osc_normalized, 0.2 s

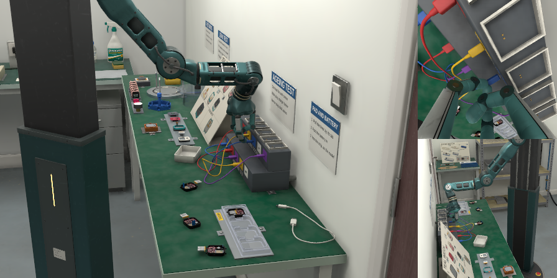R 387 -348 117, 0 -16 -99, -38 -91 15, 8, tips 0 -8 147, -18 -11 98, -7 4 148. Base. Camera -1230 -1051 775, 83 43 -35, 46 -89 1

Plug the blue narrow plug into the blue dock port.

[0.008, -0.018, 0.005, 0.000, 0.000, 0.000, 0.94, 0.000, 0.000, 0.000, 0.000, 0.000, 0.000, 0.000, 0.000, 0.000, 0.000, 0.000, 0.000]
